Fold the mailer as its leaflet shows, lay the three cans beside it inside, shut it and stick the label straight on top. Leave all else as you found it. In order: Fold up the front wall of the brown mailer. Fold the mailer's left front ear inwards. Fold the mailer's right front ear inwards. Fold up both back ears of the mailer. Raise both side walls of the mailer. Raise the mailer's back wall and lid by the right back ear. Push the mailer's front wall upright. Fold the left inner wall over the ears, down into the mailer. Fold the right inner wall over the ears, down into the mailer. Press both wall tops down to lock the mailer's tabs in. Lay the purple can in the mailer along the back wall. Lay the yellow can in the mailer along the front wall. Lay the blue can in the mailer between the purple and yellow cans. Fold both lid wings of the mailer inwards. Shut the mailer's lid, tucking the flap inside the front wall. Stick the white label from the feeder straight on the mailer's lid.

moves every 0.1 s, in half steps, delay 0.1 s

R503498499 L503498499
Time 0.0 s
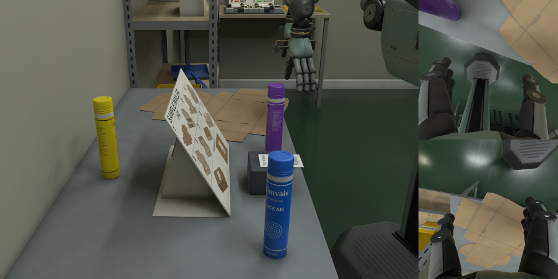C523 R584608707500600499525499403126t500425645i523574647m500574647r477574647e645514745 L571603606500600500475500597126t500576645i523426647m500426647r477426647e617514548

B501499496
B503495484
B506490468
B509486454
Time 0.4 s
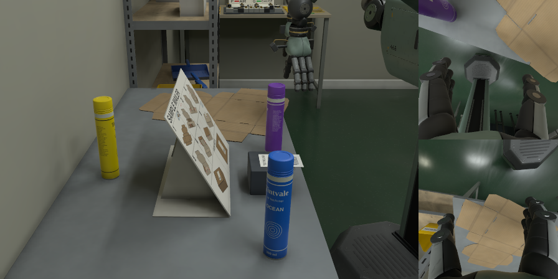C523 R587608713500600500520500402126t500425645i523574647m500574647r477574647e649514749 L569602613500600500480500598126t500576645i523426647m500426647r477426647e612514554

B511482443
B512479434
B512478429
B512479431
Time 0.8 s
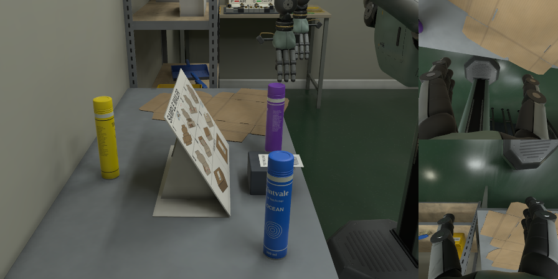C523 R599609740500600499501499400126t500425645i523574647m500574647r477574647e668514762 L563603644500600500499500600126t500576645i523426647m500426647r477426647e594514577

B512479433
B511482440
B508486452
B506490466
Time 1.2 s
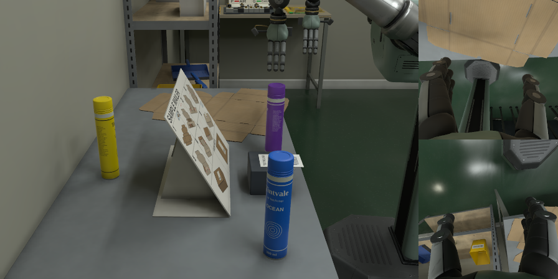C523 R614609760500600499485499401126t500425645i523574647m500574647r477574647e683514769 L563603671500600500515500599126t500576645i523426647m500426647r477426647e583514597

B504494481
hold
hold
hold
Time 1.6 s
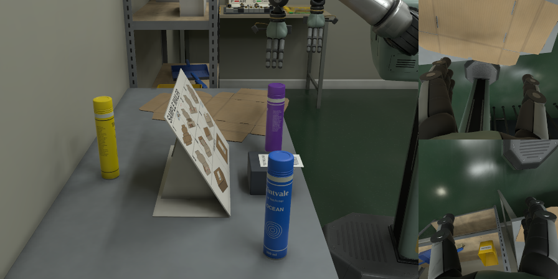C523 R619608764500600499480499402126t500425645i523574647m500574647r477574647e691514772 L563602679500600500520500598126t500576645i523426647m500426647r477426647e579514607

hold
hold
hold
hold
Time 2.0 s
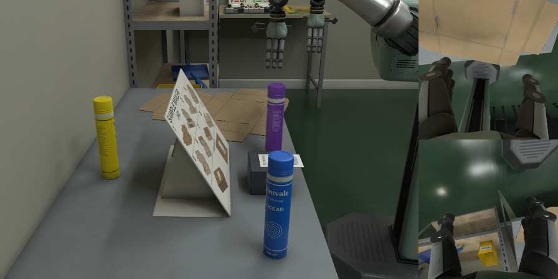C523 R619608765500600499480499402126t500425645i523574647m500574647r477574647e691514772 L564603679500600500520500598126t500576645i523426647m500426647r477426647e580514607

hold
Rt500501500i500499500m500499500r500499500 L486508491502482501500t500498500i500502500m500502500r500502500e504496502
Rt500505500i500495500m500495500r500495500 L466518484501462503500t500495500i500505500m500505500r500505500e498502499
Rt500508500i500492500m500492500r500492500 L440530476501442503500t500492500i500508500m500508500r500508500
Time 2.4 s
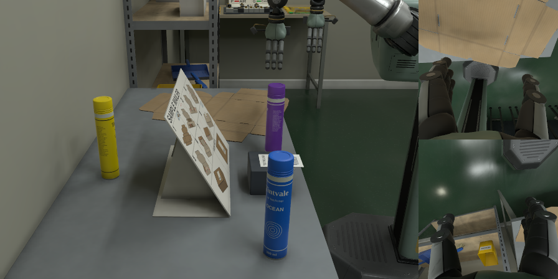C523 R619608764500600499480499402126t500425645i523573647m500573647r477573647e691514772 L561604678499600500511500599126t500575645i523427647m500427647r477427647e580513607

Rt500510500i500490500m500490500r500490500 L421540470503430504500t500490500i500510500m500510500r500510500
Rt500510500i500490500m500490500r500490500 L409548464505422504500t500490500i500511500m500511500r500511500
Rt500508500i500489500m500489500r500489500 L407548463505420504500t500491500i500511500m500511500r500511500
Rt500507499i500489499m500489499r500489499 L411546463505422504500t500493500i500511500m500511500r500511500
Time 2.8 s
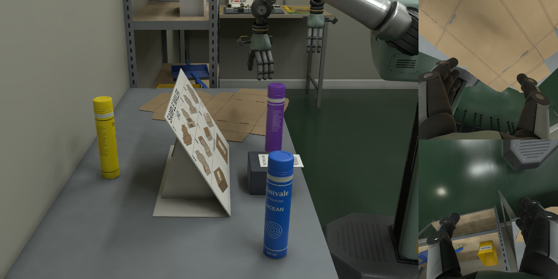C523 R619608765500600499480499402107t500436646i523561647m500561647r477561647e690514772 L543613672497600501458498591106t500564645i523440647m500440647r477440647e574521604

Rt500506499i500489499m500489499r500489499 L411546464505422504500t500494500i500511500m500511500r500511500
Rt500506500i500490500m500490500r500490500 L412546465505424504500t500494500i500511500m500511500r500511500
Rt500507499i500489500m500489500r500489500 L412546465505424504500t500493500i500511500m500511500r500511500
Rt500508499i500489500m500489500r500489500 L433534473505438504500t500492499i500511500m500511500r500511500
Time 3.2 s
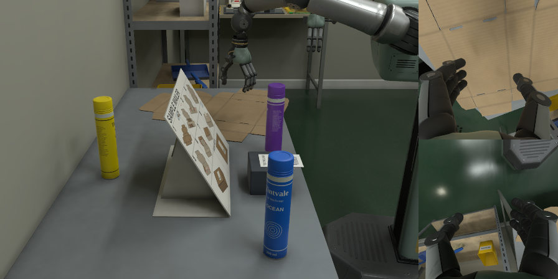C523 R619608765500600499480499402085t500444645i523546647m500546647r477546647e691514772 L521625663494600502411494546084t500556646i523454647m500454647r477454647e568536603

Rt500510500i500488500m500488500r500488500 L458522480505456504500t500491499i500512500m500512500r500512500
Rt500510500i500488500m500488500r500488500 L481508489503476504500t500490500i500512500m500512500r500512500
Rt500510500i500495500m500495500r500495500 L495500496502492501500t500490500i500505500m500505500r500505500
Rt500510500i500495500m500495500r500495500 Lt500490500i500505500m500505500r500505500
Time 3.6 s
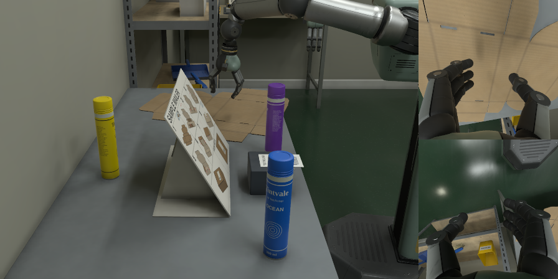C523 R619608764500600499480499402062t500454645i523534647m500534647r477534646e691514772 L515628661492600502404492525062t500546645i523467647m500467647r477467647e567540603

Rt500510500i500497500m500497500r500497500 Lt500490500
Rt500511500 Lt500490500
Rt500504500i500497500m500497500r500497500 Lt500497499i500503499m500503499r500503499
R504496497t500513498i500492499m500492499r500492499 L504496497t500488497i500508498m500508498r500508498
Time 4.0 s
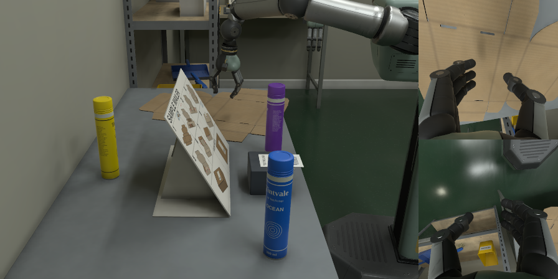C523 R619608765500600499480499402049t500465645i523531647m500531647r477531647e691514772 L515628661492600503404492526049t500536645i523469647m500469647r477469647e567540603

R504496495t500502500i500499500m500499500r500499500 L504496495t500498500i500501500m500501500r500501500
Rt500504500i500499500m500499500r500499500 Lt500497500i500500501m500500501r500500501
Rt500499501i500503501m500503501r500503501 Li500496501m500496501r500496501
hold
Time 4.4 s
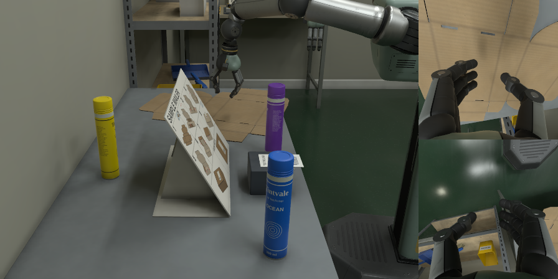C523 R619608764500600499480499402044t500468645i523530647m500530647r477530647e691514772 L515628661492600503404492526045t500532644i523470647m500470647r477470647e567540603

Rt500499500i500502500m500502500r500502500
hold
R502500496
R500502496497500501500
R501506494496502505500
R500512491495502506500e508528515
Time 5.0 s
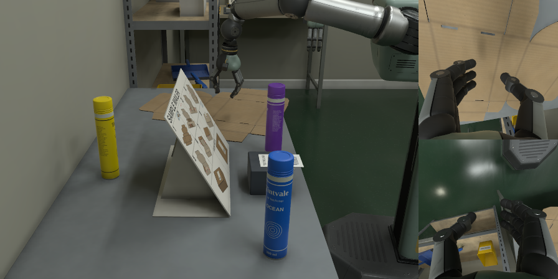C523 R619609764498600498480497402045t500468645i523530647m500530647r477530647e692515773 L515628661492600503404492526045t500532644i523469647m500469647r477469647e567540603

R499516488493502506500e506536520
R495518487491502505500e505540522
R493522481490502506500e506544520
R490526475488502507500e507550523
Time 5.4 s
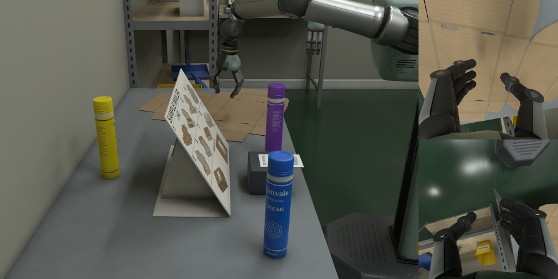C523 R618614761494599491479490403045t500468645i523530647m500530647r477530647e694524777 L515628661492600503404492526045t500532644i523469647m500469647r477469647e567540603

R486528469487500509500e503560526
R480530462484498510500e498570528
R477532454484496510500e492576527
R472532447484496510500e485578526
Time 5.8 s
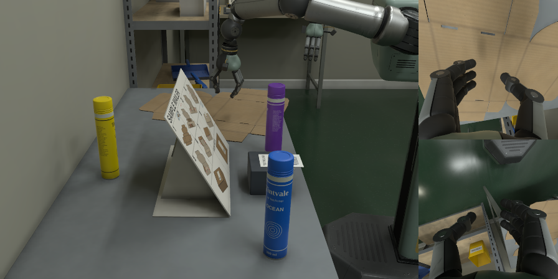C523 R613620753487597480481478404045t500468645i523530647m500530647r477530647e694537782 L515628661492600503404491526045t500532644i523469647m500469647r477469647e567540603

R465530437481494511500e475584524
R463528429483490512500e465584519
R459524419483486512500e454584518
R455520408483484512500e442582515
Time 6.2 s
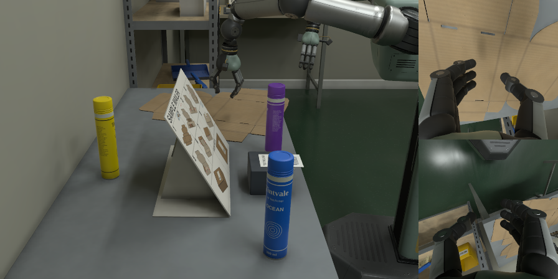C523 R604627738481592466490464407045t500468645i523530647m500530647r477530647e688555787 L515628661492600503404492526045t500532644i523469647m500469647r477469647e567540603

R455512403486482511500e431576510
R457508395488478512500e419570504
R455502388490474513500e409560497
R460496384494472513500e400552491
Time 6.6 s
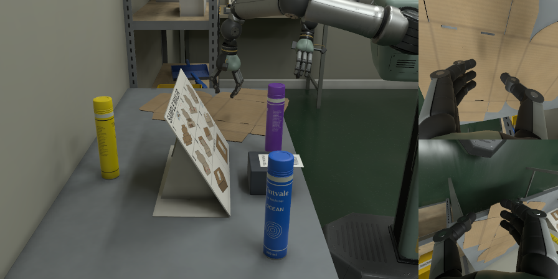C523 R594629715480587454509455411045t500468645i523530647m500530647r477530647e670570787 L515628661492600502404491526045t500532644i523469647m500469647r477469647e567539603

R466492384496472514500e393534483
R473488383500468513500e386524475
R482484388504466515500e387510469
R490484391507466514500e386492461
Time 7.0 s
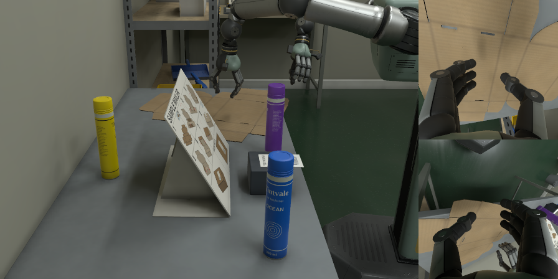C523 R588626690483585450534457416045t500468645i523530647m500530647r477530647e646575782 L515628661492600503404491526045t500532644i523469647m500469647r477469647e567539603

R495486398510466516500e389480454
R501488405514466518500e392470447
R507492415516466517500e398456441
R510496427521466517500e405444435
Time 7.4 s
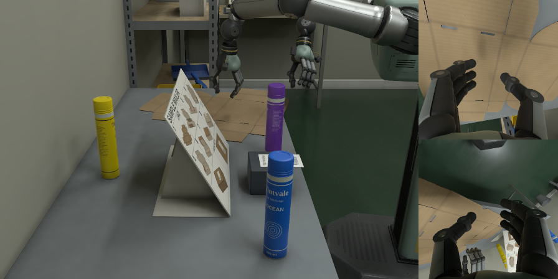C523 R588625670486588455559471425045t500468645i523530647m500530647r477530647e622569771 L515628661492600502404492526045t500532644i523469647m500469647r477469647e567539603

R513500440525466518500e412438430
R512502455526470519500e427434430
R510504465526472519500e438432429
R507508477528474520500e448428427
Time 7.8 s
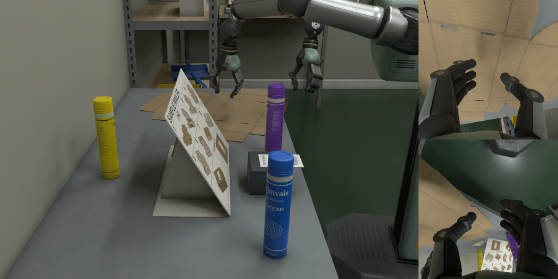C523 R590626660482593469578494438045t500468645i523530647m500530647r477530647e605554755 L515628661492600503404492526045t500532644i523469647m500469647r477469647e567539603

R504508486528476520500e459428423
R500508496528476520500e470430424 L503498499
R498508504529478518500e478432425
R495506511529482518500e484436431
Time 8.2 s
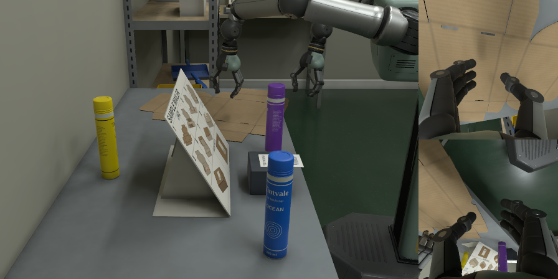C523 R590628659472595485587518454045t500468645i523530647m500530647r477530647e598538738 L515628661492600503404492526045t500532644i523469647m500469647r477469647e567539603

R491502515526484519500e492442432
R488500516525486516500e497446437
R487498518524488516500e499454442
R486496520522490515500e502462450
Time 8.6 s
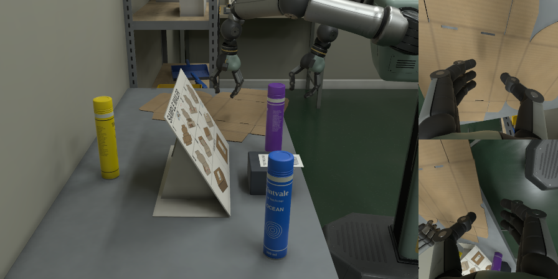C523 R586629664461592499588537469045t500468645i523530647m500530647r477530647e597526724 L515628661492600503404492526045t500532644i523469647m500469647r477469647e567539603

R489496519518490513500e505466456
R490496517516492512500e505472461
R491494515514494509500e506480469
R493494510510496507500e505486480
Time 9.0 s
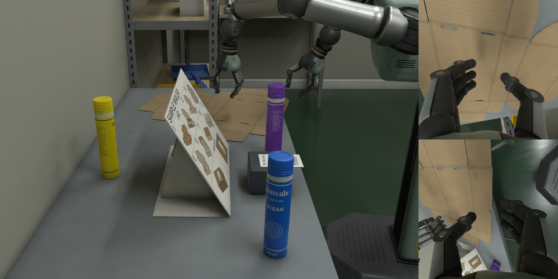C523 R584628667454588507586547479045t500468645i523530647m500530647r477530647e598520716 L515628661492600503404492526045t500532644i523469647m500469647r477469647e567539603

R497496507506498505500e503490488
R500498504
R499498502502500501500
hold
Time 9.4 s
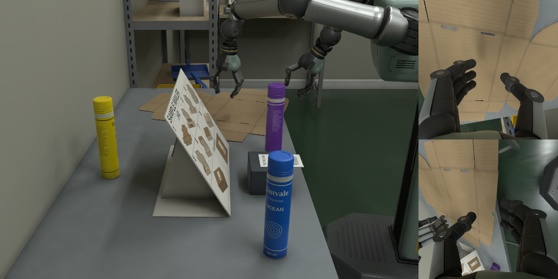C523 R582628669451587510585550482045t500468645i523530647m500530647r477530647e599518712 L515628661492600503404492526045t500532644i523469647m500469647r477469647e567540603

hold
R503498499
hold
hold
R504498502
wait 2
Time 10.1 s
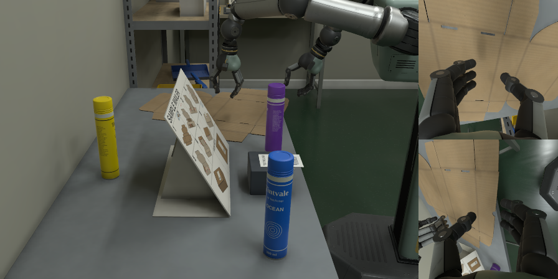C523 R583628669451587510585550482045t500468645i523530647m500530647r477530647e599518713 L515628661492600503404492526045t500532644i523469647m500469647r477469647e567540603

L503502499
L502526501498500495500
L502552501495500487500
L501564503496500485500
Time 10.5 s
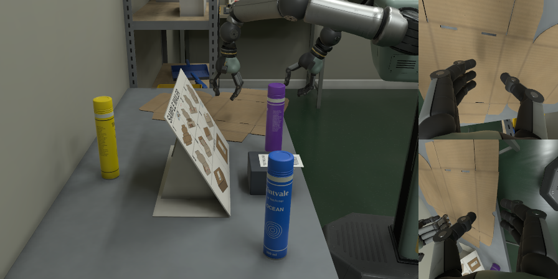C523 R583627669451587511585550482045t500468645i523530647m500530647r477530647e599518713 L515634661497600501403497526045t500532644i523469647m500469647r477469647e567544607

L501564503497500488500
L503552499497500492500
L504540497
L505538498
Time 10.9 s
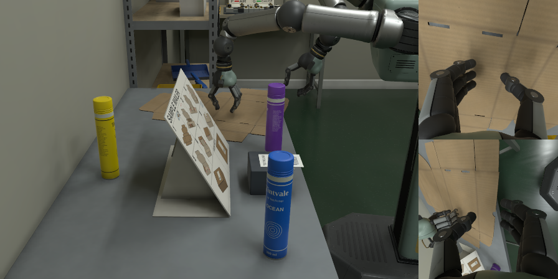C523 R583628669451587510585550482045t500468645i523530647m500530647r477530647e599518712 L515646661504600499403504526045t500532644i523469647m500469647r477469647e568553615

L508534497500498500500
L529526490500492500500t500501501
L553524481499486497500
L566524473498482495500e483500437
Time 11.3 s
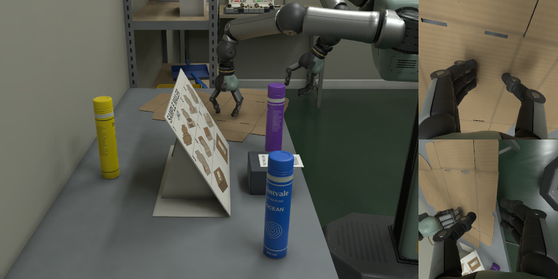C523 R583628670451587510585550482045t500468645i523530647m500530647r477530647e599518713 L519648660501600500402501520047t500536644i523471646m500471646r477471646e566553608

L564524473499482493500i500499500m500500501r500501500e488502446
L545522479499488493500t500491499i500502500m500502500r500502500
L526522488t500485497i500504499m500504499r500505499
Lt500482497i500505499m500505499r500506499
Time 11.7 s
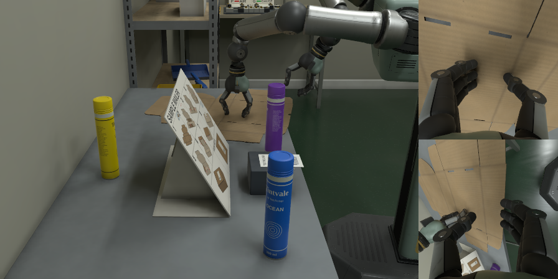C523 R583628669451587510585550482045t500468645i523530647m500530647r477530647e599518713 L526648657500600501401500512046t500537644i523473646m500474646r477473646e564551599

Lt500484497
R501504498 Lt500489499i500501500m500501500r500501500
R498528495501500503500e495502464 L506520496t500493500i500498501m500499501r500498501
R494556493501502507500e483518432 L503520499t500497501i500497501m500497501r500497501
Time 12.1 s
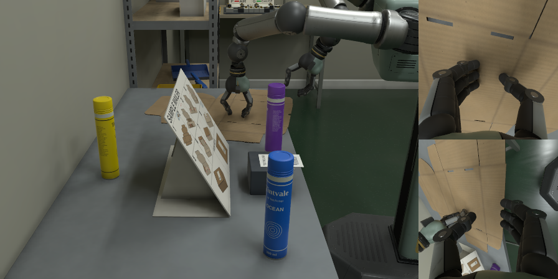C523 R583630669451586511584551482045t500468645i523530647m500530647r477530647e598518709 L526648657501600500401501511035t500528643i523476645m500475645r477475645e564551599

R492574489502502510500e471548426 L503520499498500495500t500499501i500496501m500497501r500497501
R489580490503502508500e469568434 Lt500501502m500497501r500497501
R485574495501502507500e475568450 Lt500502502i500497501r500497501
R478558499501502507500 Lt500504502i500497501
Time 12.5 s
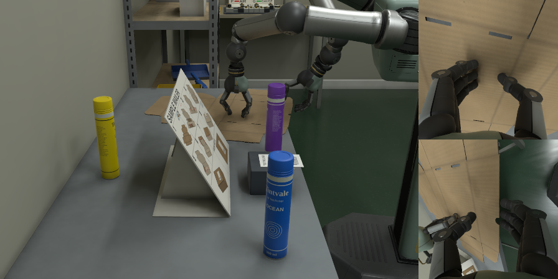C523 R580645667446583513581555481045t500468645i523530647m500530647r477530647e593527697 L525648657502600500401502511035t500526643i523474646m500473646r477473646e564552601

R471526504 Lm500498501
R468492507 Li500497501m500497501r500497501
R474464508499500497500
R480446506497500492500 Lt500505502
